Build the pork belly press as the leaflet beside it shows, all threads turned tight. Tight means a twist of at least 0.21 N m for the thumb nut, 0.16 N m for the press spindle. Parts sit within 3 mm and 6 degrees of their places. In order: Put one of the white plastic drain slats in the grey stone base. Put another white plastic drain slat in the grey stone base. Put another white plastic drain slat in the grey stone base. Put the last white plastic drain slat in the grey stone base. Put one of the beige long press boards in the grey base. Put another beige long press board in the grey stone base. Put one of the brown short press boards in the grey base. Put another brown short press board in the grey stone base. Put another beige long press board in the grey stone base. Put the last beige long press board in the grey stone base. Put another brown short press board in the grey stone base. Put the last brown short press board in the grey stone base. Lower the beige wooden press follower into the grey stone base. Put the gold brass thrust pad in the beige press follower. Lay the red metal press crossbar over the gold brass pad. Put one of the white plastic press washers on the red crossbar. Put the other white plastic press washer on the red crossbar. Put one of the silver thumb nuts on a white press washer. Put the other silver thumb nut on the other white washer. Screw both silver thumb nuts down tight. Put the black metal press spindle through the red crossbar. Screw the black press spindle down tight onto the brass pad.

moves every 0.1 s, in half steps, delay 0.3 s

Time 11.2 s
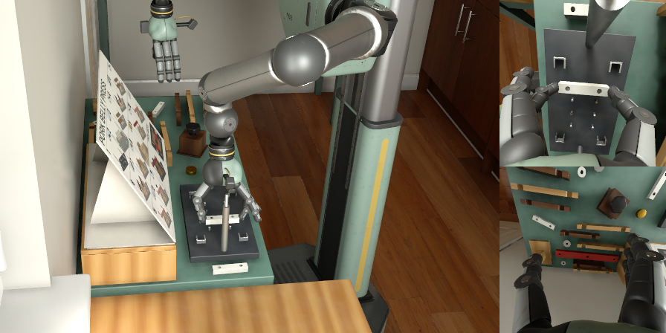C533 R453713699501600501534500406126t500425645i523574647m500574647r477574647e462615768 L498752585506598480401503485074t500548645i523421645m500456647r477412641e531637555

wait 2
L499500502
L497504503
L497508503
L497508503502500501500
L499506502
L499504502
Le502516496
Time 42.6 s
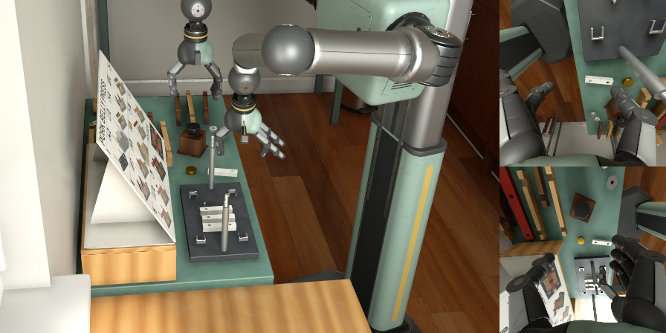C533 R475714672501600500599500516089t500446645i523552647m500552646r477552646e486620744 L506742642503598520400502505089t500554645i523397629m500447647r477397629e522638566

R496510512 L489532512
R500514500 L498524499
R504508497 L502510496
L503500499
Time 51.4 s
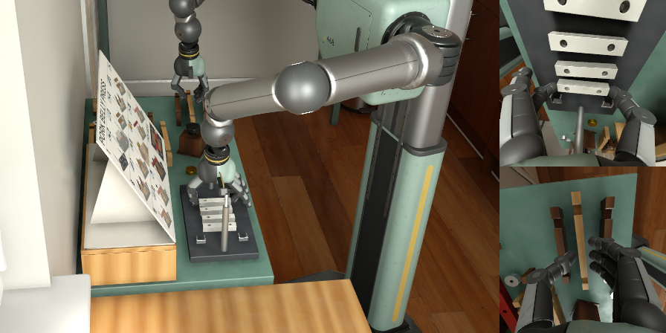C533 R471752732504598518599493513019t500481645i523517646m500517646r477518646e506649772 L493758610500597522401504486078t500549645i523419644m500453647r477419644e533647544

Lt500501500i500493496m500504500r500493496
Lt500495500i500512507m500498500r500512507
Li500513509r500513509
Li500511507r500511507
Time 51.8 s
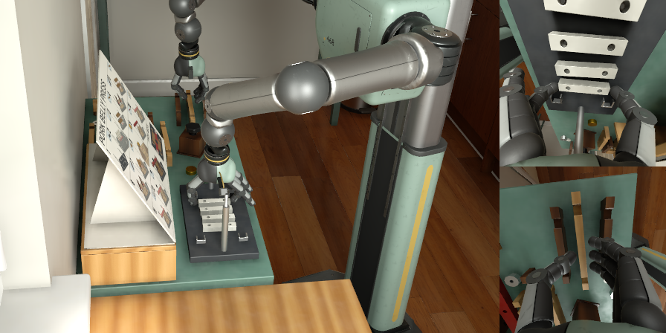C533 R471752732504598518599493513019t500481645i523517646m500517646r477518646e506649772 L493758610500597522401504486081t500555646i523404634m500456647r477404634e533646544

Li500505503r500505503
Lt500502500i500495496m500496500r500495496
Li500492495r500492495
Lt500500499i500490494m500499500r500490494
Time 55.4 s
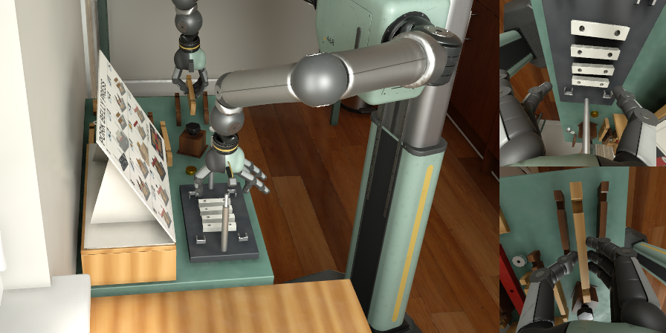C533 R472740719504598518599494513009t500486645i523513646m500513646r477512647e497640764 L500744601500598522401503486096t500558645i523398629m500444647r477398629e543635533

R506468396e442446401 L547434434484500500500e554444479
R507470397e452446395 L546436432485500499500
R507472397e463448396 L547436430485500499500
R510474396499498497500e469454393 L546438432485500499500
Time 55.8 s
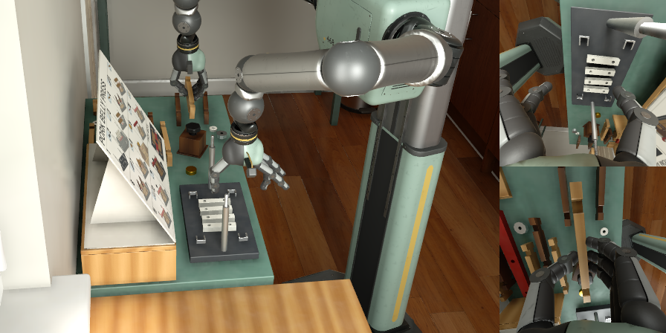C533 R472732698505598518599492513009t500486645i523513646m500513646r477512647e484630746 L510730586500599512401502486096t500558645i523398629m500444647r477398629e556623526

R509476398e476466396 L541444440489500499500
R508478396e480482398 L535452448
R510482397e484490403 L525468461
R512484397498500499500e490492404 L516482475
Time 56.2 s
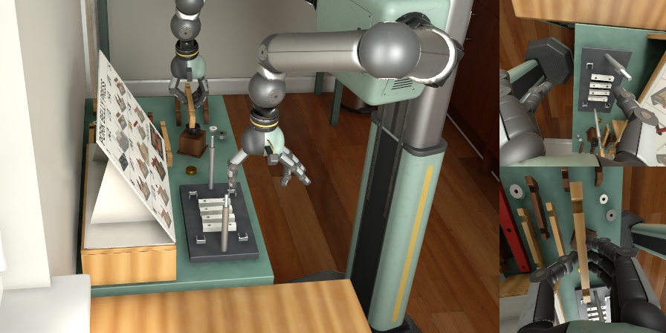C533 R474727675506598519599492513009t500486645i523513646m500513646r477512647e477620723 L519716570500600501401500486096t500558645i523398629m500444647r477398629e570614521

R512486397499500497500e500484398 L509500487
R512488397e509478394 L506512497
R513490400e512490397 L504512502
R515492401e514502403
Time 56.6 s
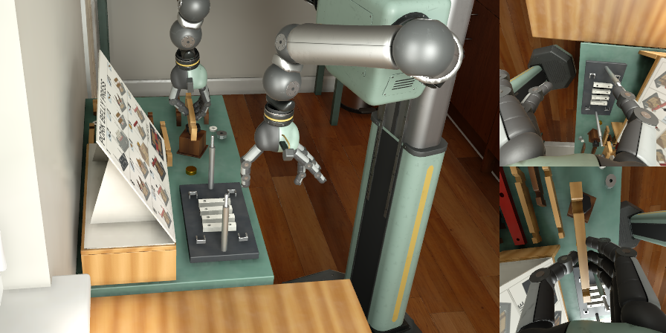C533 R476723652507598519599491513009t500486645i523513646m500513646r477512647e475617701 L524710562500600500401500486096t500558645i523398629m500444647r477398629e578613518

R515494399498500499500
R517496400
R517502400501500498500
R516510402
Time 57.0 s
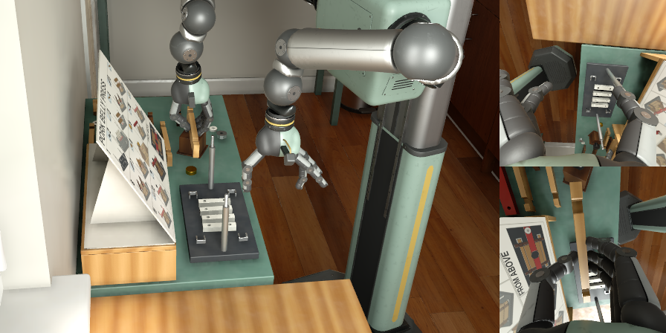C533 R478722629507598519599490513009t500486645i523513646m500513646r477512647e478616679 L524713562500600500401500486096t500558645i523398629m500444647r477398629e577614518

R515530408
R513550421
R509574441
R506588463
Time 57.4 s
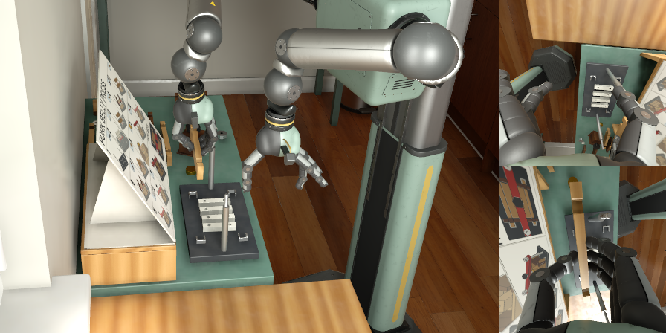C533 R482723606508598520598489513009t500486645i523513646m500513646r477512647e485622658 L524713562500600500401500486096t500558645i523398629m500444647r477398629e577614518

R504586484
R501574498
R501552503
R500532504
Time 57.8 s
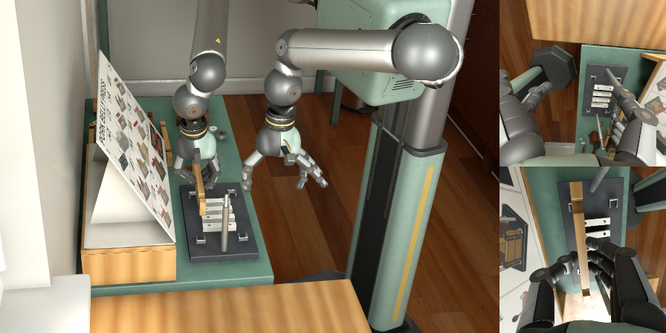C533 R484740594509598520598489513009t500486645i523513646m500513646r477512647e490636646 L524713562500600500401500486096t500558645i523398629m500444647r477398629e577614518

R501514503498500499500
hold
hold
hold
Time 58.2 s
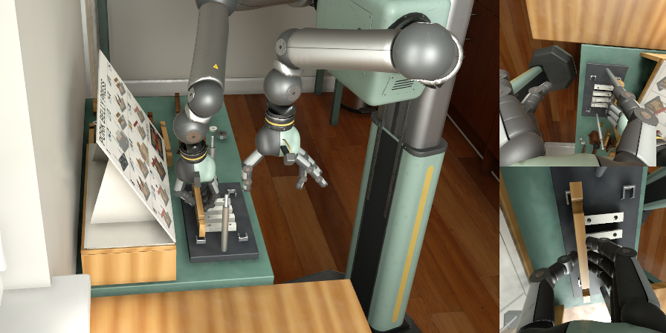C533 R483751594508598520598489513009t500486645i523513646m500513646r477512647e490642644 L524713562500600500401500486096t500558645i523398629m500444647r477398629e577614518

L501498503
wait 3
R500498504
R501498507 L499498506
R501498507
hold
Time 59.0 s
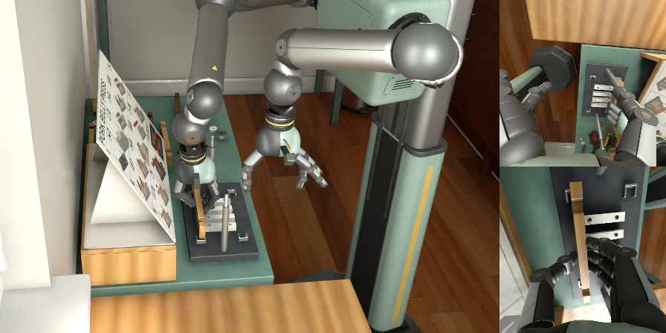C533 R483751594509598519598488513009t500486645i523513646m500513646r477512647e490642645 L524713562500600500401500486096t500558645i523398629m500444647r477398629e577614518

hold
L503498504
hold
hold
hold
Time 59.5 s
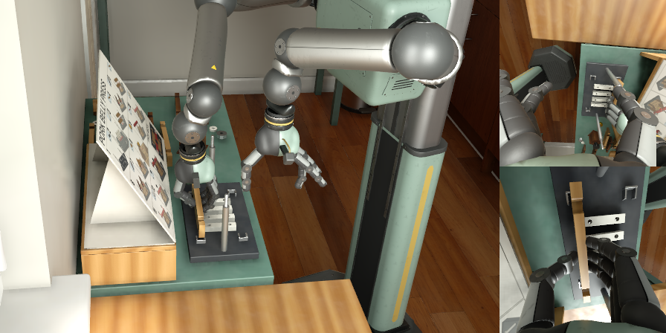C533 R483751595509598519598488513009t500486645i523513646m500513646r477512647e489642645 L524713562500600500401500486096t500558645i523398629m500444647r477398629e577614519

R500498504
R498500504500498500500
R496500503
hold
R500502504
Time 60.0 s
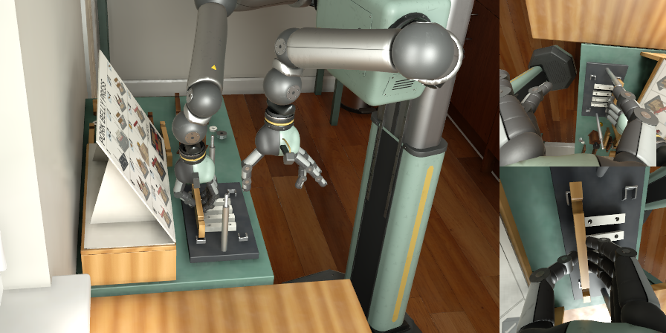C533 R483751595509598519598488514009t500486645i523513646m500513646r477512647e489642645 L524713563500600500401500486096t500558645i523398629m500444647r477398629e577614519

R501504503
R501506503
R501506503
R501506503
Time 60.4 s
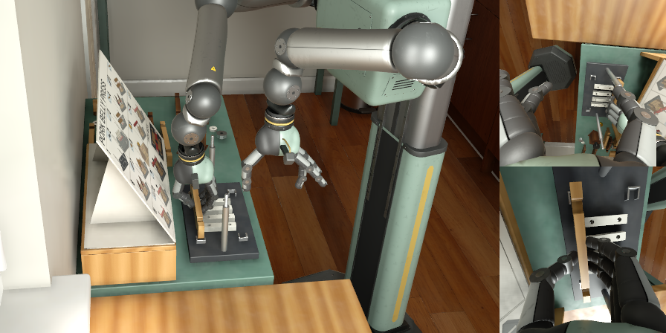C533 R483752595509598519598488514009t500486645i523513646m500513646r477512647e490643645 L524713563500600500401500486096t500558645i523398629m500444647r477398629e577614519

R501506503
R501508503
R503508504
R503504504
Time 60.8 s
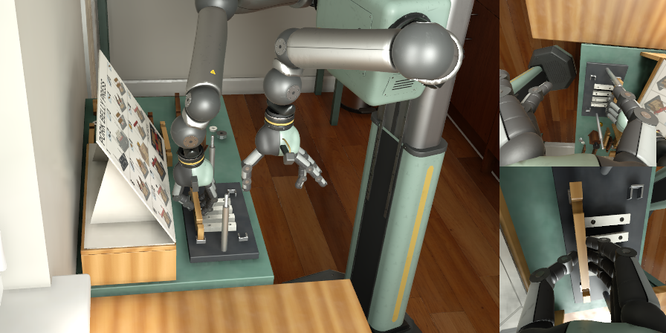C533 R482754595509598519598488514009t500486645i523513646m500513646r477512647e490644644 L524713563500600500401500486096t500558645i523398629m500444647r477398629e577614519

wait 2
Rt500507498i500496499m500496499r500495498
Rt500499500i500499500m500499500r500499500
Ri500501500m500501500r500501500
hold
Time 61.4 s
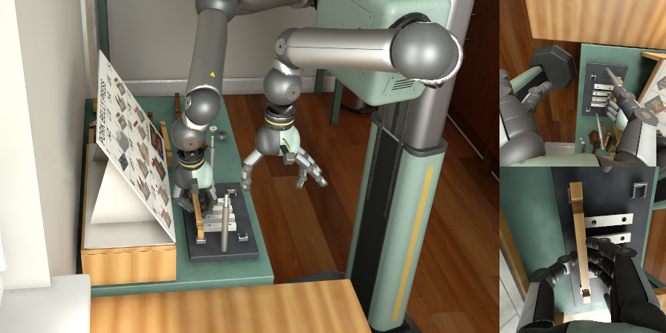C533 R483755595509598519598488514009t500486645i523513646m500513646r477512647e490645644 L524713563500600500401500486096t500558645i523398629m500444647r477398629e577614519

Rt500500499i500501500m500501500r500501500
R501500503t500499500i500502500m500502500r500502500
Rt500495500i500506500m500506500r500506500
Rt500493500r500506500
Rt500495500
hold
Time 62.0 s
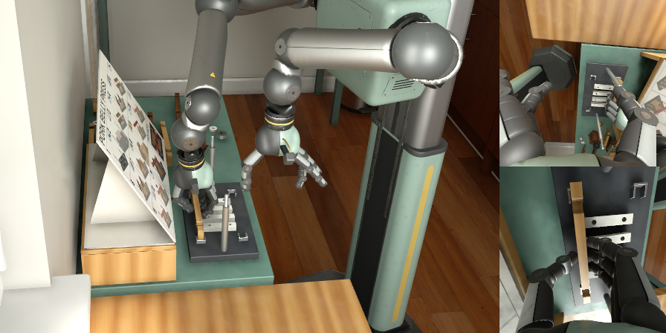C533 R482755595509598519598488514014t500483645i523515647m500515647r477515647e490645644 L524713563500600500401500486096t500558645i523398629m500444647r477398629e577614519

hold
hold
hold
hold
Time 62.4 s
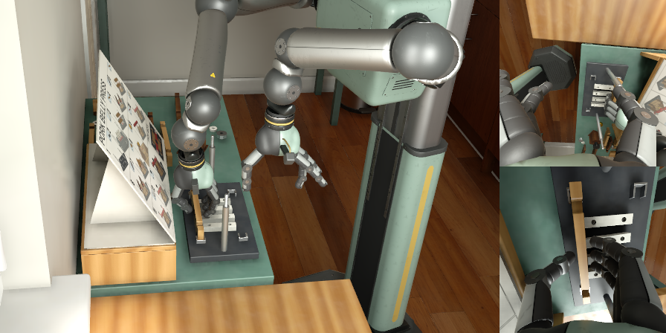C533 R483755595509598519598488514023t500479645i523520647m500520647r477520647e490645644 L524713563500600500401500486096t500558645i523398629m500444647r477398629e577614519

R501488503
R501472503
R501448503
R500424504t500498501
R502408510500498500500t500499500
R501398519t500501500
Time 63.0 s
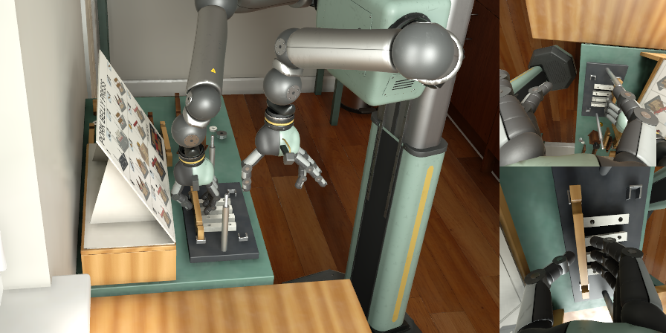C533 R482750594509598519598489514024t500478645i523520647m500520647r477520647e489641645 L524713563500600500401500486096t500558645i523398629m500444647r477398629e577614519

R498402538t500501500e489430542
R495414561e487422559
R492436582e481430574
R490460599e473452588
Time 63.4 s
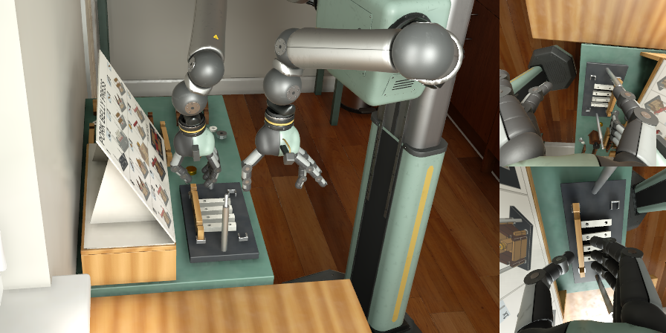C533 R482729598508598519598489515024t500478645i523520647m500520647r477520647e487626653 L524713563500600500401500486096t500558645i523398629m500444647r477398629e577614519

R488480607500502500500e469472595
R487492609499500502500e473482597
R487498609501500503500e478488595
R486498611501502503500e484490593
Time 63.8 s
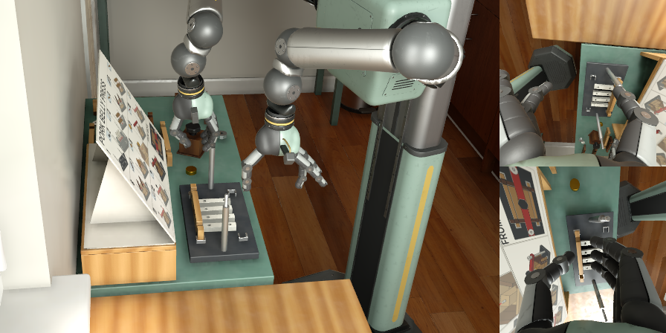C533 R480719619508598519598489515024t500478645i523520647m500520647r477520647e481614673 L524713563500600500401500486096t500558645i523398629m500444647r477398629e577614518

R483498609500502504500e489492596
R478500609e496494596
R475504607501500503500
R469504604
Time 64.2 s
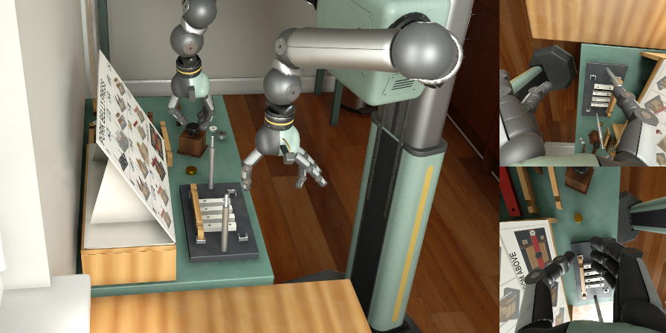C533 R476719642505598518599492514024t500478645i523520647m500520647r477520647e478612695 L524712563500600500401500486096t500558645i523398629m500444647r477398629e577614518

R459508598e501520587
R448514592e502524576
R432520579e502520551
R420524557e497520519
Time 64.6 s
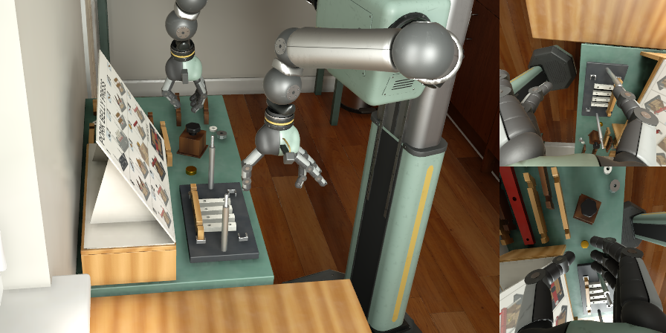C533 R469720665504598518599493514024t500478645i523520647m500520647r477520647e478613716 L524712563500600500401500486096t500558645i523398629m500444647r477398629e577614518

R414532533e489522492
R416538509e480532466
R428552495e473548461
R447574489e472570467
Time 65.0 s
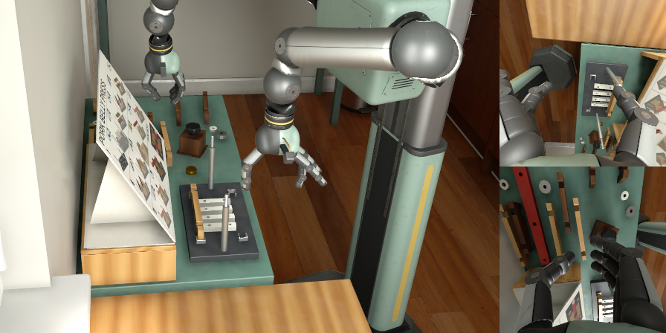C533 R452726678505598518599492514024t500478645i523520647m500520647r477520647e478618723 L524712563500600500401500486096t500558645i523398629m500444647r477398629e577614518

R467586494e477570472
R484582496e483568482
R494564499e488560489
R500546500499500502500e493540492
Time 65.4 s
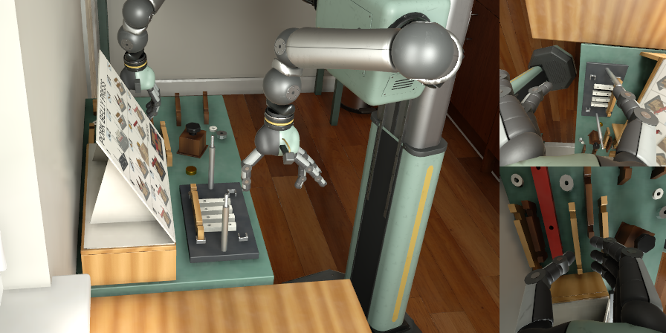C533 R439742677505598518599492514024t500478645i523520647m500520647r477520647e472631715 L524713563500600500401500486096t500558645i523398629m500444647r477398629e577614518

R503526499
hold
hold
hold
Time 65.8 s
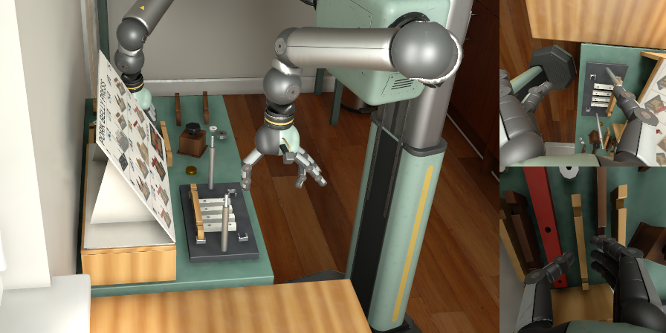C533 R438753677505598518599493514024t500478645i523520647m500520647r477520647e471640714 L524712563500600500401500486096t500558645i523398629m500444647r477398629e577614518

hold
hold
hold
R503498499
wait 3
R505516498
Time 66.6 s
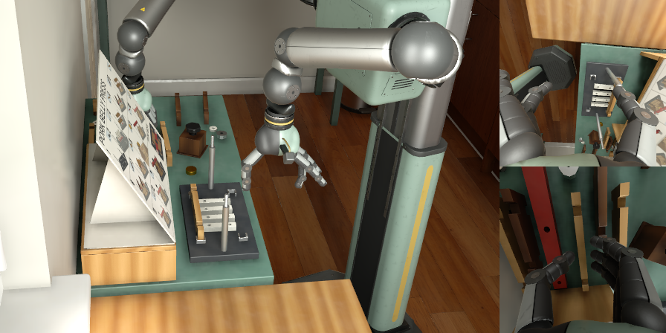C533 R438753677504598518599493514024t500478645i523520647m500520647r477520647e471640714 L524713563500600500401500486096t500558645i523398629m500444647r477398629e577614518

R506532497t500502500i500498500m500498500r500497500
R504534497t500505500i500494500m500495500r500494500e496530491
R501528498t500505500e497536496
R502516501t500505500i500494500m500495500r500494500
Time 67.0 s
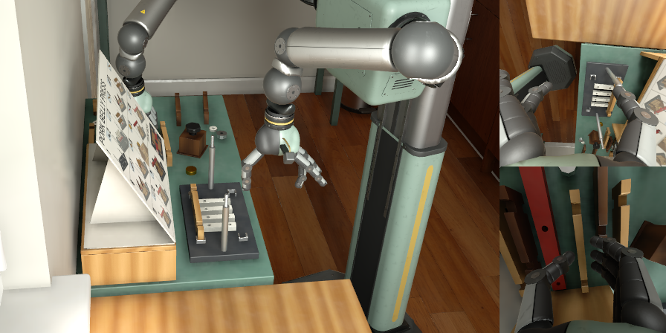C533 R438756676505598518599493514023t500479645i523520647m500520647r477520647e470642713 L524712563500600500401500486096t500558645i523398629m500444647r477398629e577614518

Rt500505500i500494500m500495500r500494500
Rt500505500i500494500m500495500r500494500
Rt500501500i500499500m500495500r500498499
Rt500502499i500498499m500499500r500497499
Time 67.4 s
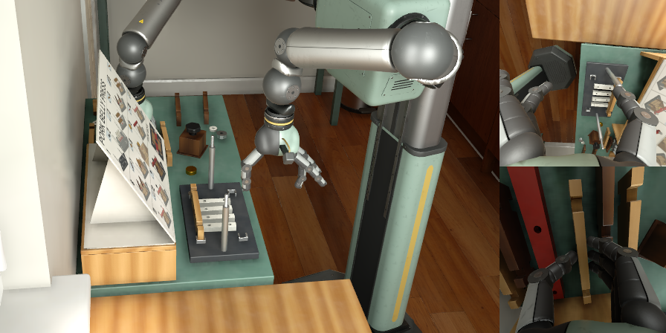C533 R438761676504598518599493514013t500484645i523513647m500514647r477513647e470647713 L524712563500600500401500486096t500558645i523398629m500444647r477398629e577614519

Rt500508497i500496498m500498499r500495498
Rt500514494i500493497m500495497r500492497
Rt500518492i500491496m500493496r500491496
R502494501m500493497 L502496501
